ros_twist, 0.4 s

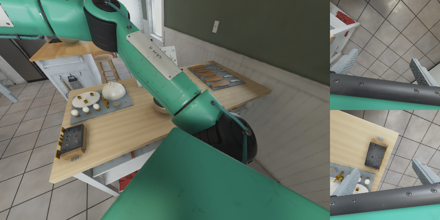R 604 47 368, 0 0 -100, 0 100 0, 110. L 478 465 366, 0 0 -100, 0 100 0, 110. Base. Head -55 45. Camera 101 -64 570, 40 -58 -71, -82 -58 0

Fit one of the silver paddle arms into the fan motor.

right_twist: {linear: {x: 0.001, y: 0.000, z: -0.001}, angular: {x: 0.00, y: 0.00, z: 0.00}}
right_gripper: {position: 0.110}
left_twist: {linear: {x: 0.001, y: 0.000, z: -0.001}, angular: {x: 0.00, y: 0.00, z: 0.00}}
left_gripper: {position: 0.110}
cmd_vel: {linear: {x: -0.165, y: -0.276}, angular: {z: 0.194}}
head: {pan: 0.00, tilt: 0.00}
